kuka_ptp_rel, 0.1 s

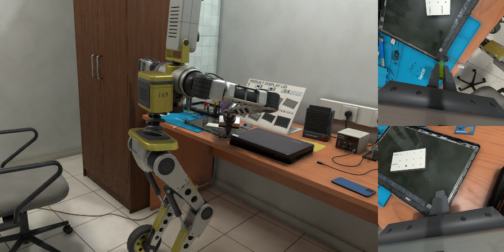R joints 79 25 -110 112 -144 44 60, 407 46 772, 38 51 -78, 79 -61 -2, 0. L joints 91 84 -96 133 -94 88 167, 301 317 867, -1 3 -100, -88 -48 0, 10. Torso joints 342. Base. Camera -671 -1324 1320, 49 82 -29, 86 -50 4

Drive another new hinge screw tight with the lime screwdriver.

L: PTP_REL {A1 -0.43, A2 -0.36, A3 0.46, A4 -0.15, A5 0.04, A6 0.41, A7 -10.15}
L: GRIP(0.2)
